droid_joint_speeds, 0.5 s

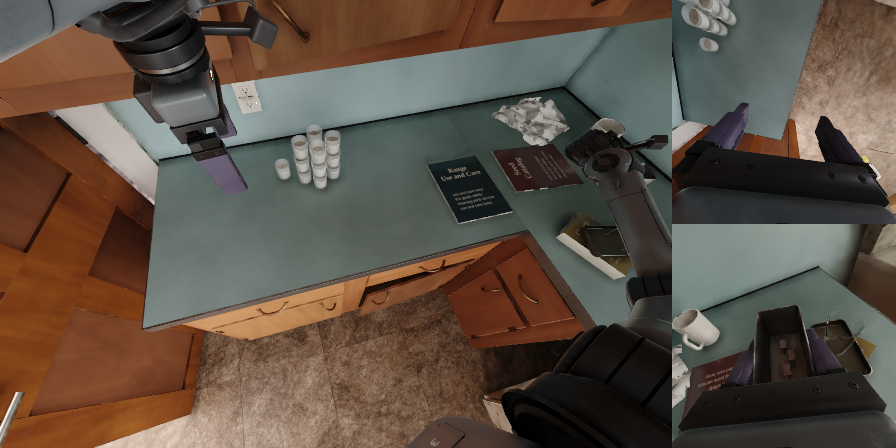R joints -30 58 47 74 -14 -90 -79, 152 -926 196, -50 -71 -49, -82 58 0, 59. L joints 145 -11 -128 65 -67 68 -122, 504 -51 473, 2 -4 -100, -96 27 -3, 94. Torso joints 764. Base. Camera 215 -36 729, 41 -27 -87, -55 -84 0

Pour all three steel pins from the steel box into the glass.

[0.21, 0.15, -0.15, -0.50, 0.06, 0.00, 0.06, 0.48, 0.00, 0.00, 0.00, 0.00, 0.00, 0.00, 0.00, 0.00, 0.000, 0.000, 0.000, 0.000]
